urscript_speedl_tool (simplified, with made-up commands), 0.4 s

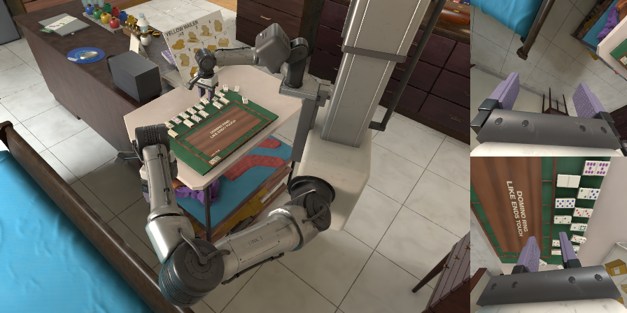R -98 851 1204, 1 100 -1, -87 1 49, 36. L -179 707 565, 0 100 0, 32 0 95, 94. Base. Camera 1010, 2 72 70, 100 -3 0

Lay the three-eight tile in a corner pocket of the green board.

right: speedl(in_tool([-0.241, 0.049, 0.109, 0.00, 0.02, -1.57]), a=5)
right: rq_move(157)
left: speedl(in_tool([0.000, 0.000, 0.000, 0.00, 0.00, 0.00]), a=5)
left: rq_move(0)
set_base([0.000, 0.000, 0.000])
